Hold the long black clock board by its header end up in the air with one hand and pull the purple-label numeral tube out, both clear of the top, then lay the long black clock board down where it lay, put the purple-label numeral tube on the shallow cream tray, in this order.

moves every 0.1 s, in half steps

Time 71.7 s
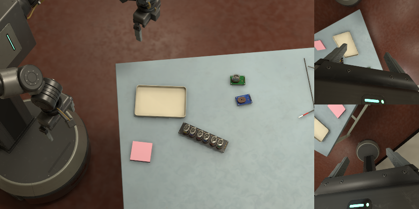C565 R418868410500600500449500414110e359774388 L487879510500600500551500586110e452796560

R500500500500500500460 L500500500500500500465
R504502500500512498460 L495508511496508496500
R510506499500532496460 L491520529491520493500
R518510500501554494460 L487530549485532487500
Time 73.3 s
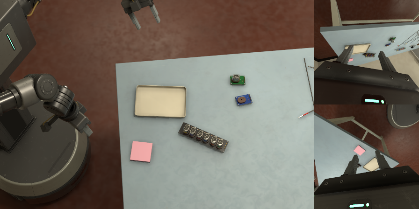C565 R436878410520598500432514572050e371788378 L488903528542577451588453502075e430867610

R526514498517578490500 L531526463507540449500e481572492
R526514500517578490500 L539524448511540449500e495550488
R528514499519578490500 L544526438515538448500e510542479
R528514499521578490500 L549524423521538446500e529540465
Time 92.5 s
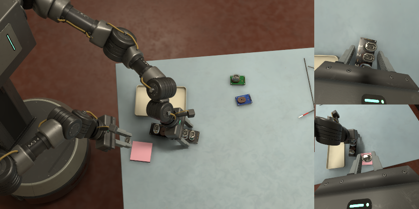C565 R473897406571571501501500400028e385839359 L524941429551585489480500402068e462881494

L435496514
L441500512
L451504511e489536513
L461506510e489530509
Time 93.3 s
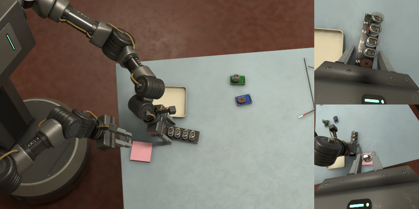C565 R472897407571571501501500400028e385839359 L509942432551585490480500402068e460892500

hold
hold
L500500500500500500460
L500500500500500500460
L500500500500500500460
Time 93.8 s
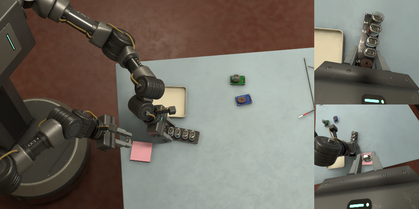C565 R472897406571571501501500400028e385839359 L509942432551585490480500402050e460892500

L500500500500500500460
L500500500500500500490
L500500500500500500490
L508498499500502500490
L520494498500506500500
L538492496500510500500
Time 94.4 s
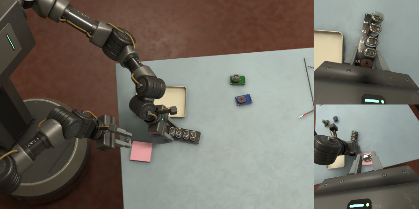C565 R472897406571571501501500400028e385839359 L511942432550586489478500402049e460891501

L556492493500514500500
L568494492500516500500
L570494491498516500500
L568496492498516498500
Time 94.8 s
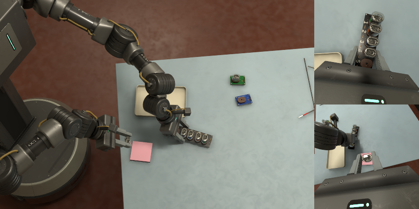C565 R473897406571571501501500400028e385839359 L523942430548586484469500405049e463883500

L560498492498516498500
L550500495500514498500
L542500496500510498500
L532500497500508498500
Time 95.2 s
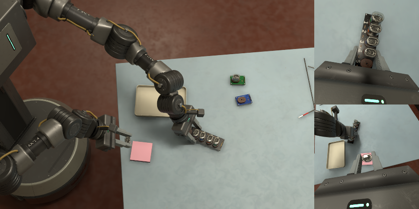C565 R473897406571571501501500400028e385839359 L534942430547586480460500408049e463877494

L522502496
L514502497498502498500
hold
hold
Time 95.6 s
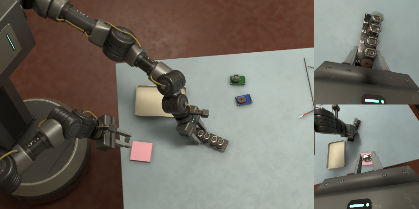C565 R472897406571571501501500400028e385839359 L537942429547585478458500409049e462875491

hold
hold
L500502500500500500521
hold
hold
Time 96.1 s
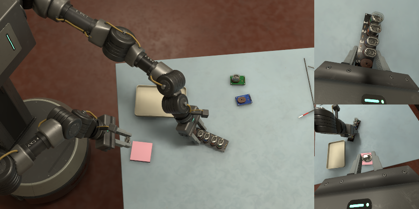C565 R472897406571571501501500400028e385839359 L537942429547585478458500409059e462875490

hold
hold
hold
R505506516498496502500 L500492502
R514518543498488504500 L500476502
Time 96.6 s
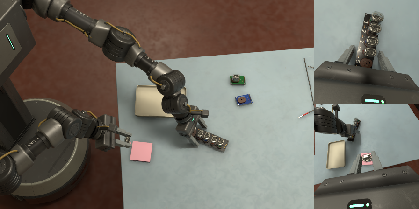C565 R473897407570571501502500400028e385839359 L537942429547585478458500409070e462875491

R523532574498480504500 L502456500
R529542598498476504500e543526556 L502440502
R532546609498472504500e547522568 L500428504
R533548615498470504500 L499424512
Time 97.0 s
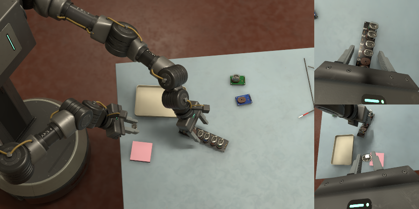C565 R478905425567574511518499402028e394843370 L538931429547585478458500409070e465870494

R531546614500470502500 L500426524
R531544612500470502500 L499432536
R530548606500472502500 L498442544
R529548600500474500500e529532578 L498454548
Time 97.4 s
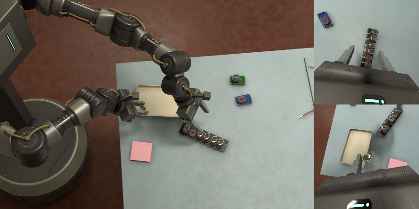C565 R485915448561575524538499407028e402851386 L538917435547585477458500409070e469866502

R524550586502476498500e523530570 L500466544
R521552572502480498500e516536561 L499474536
R515554555502484498500 L498482524
R511552535502490498500
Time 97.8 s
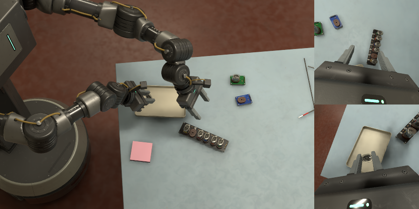C565 R490926463557575534551500414028e405858399 L538911443547585477458499409070e471865508

R506552520500494498500
R503546508
R500536502500500500500
R498526498
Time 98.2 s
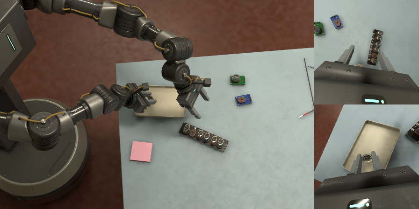C565 R491935466557574535553499415028e405865403 L538912443547585478458500409070e471865508

R498516498
hold
R500504498
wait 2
R500504500500500502517
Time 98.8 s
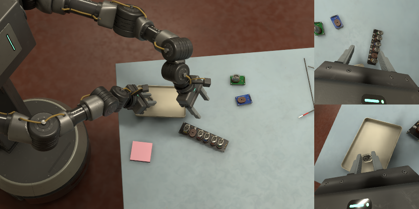C565 R490937466557574535553499415028e405866403 L537911443547585478458500409070e471865508

hold
hold
hold
hold
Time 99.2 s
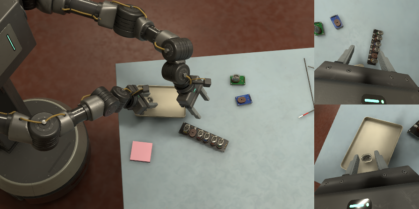C565 R491937466557574535553500415045e405867403 L538912443547585478458499409070e471865508

hold
R500484500
R500460500
R500432500e503450488
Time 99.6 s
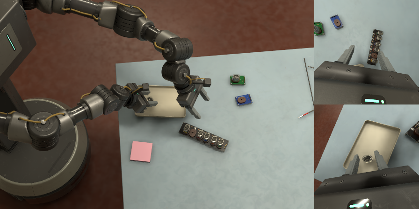C565 R491932466557574535553500415045e405865402 L538911443547585478458499409070e471865508

R498412500e503438486
R498412500e501438488
R498428500e501450494
R500450500
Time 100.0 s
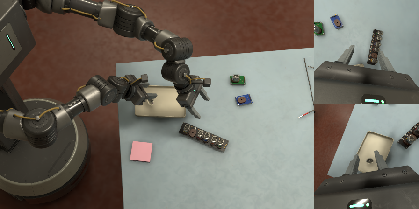C565 R490916466557574535553500415045e406853400 L537911443547585478458500409070e471864508

hold
hold
hold
hold
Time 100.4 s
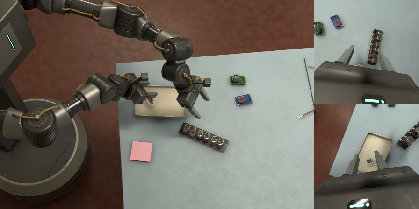C565 R490915466557574535553500415045e406851400 L538911443547585478458500409070e471865508

hold
hold
hold
hold
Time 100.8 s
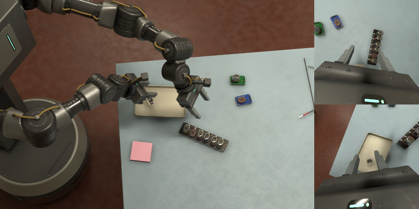C565 R490915466557574535553500415045e406851400 L538911443547585478458500409070e471865508

hold
hold
R500498500
done
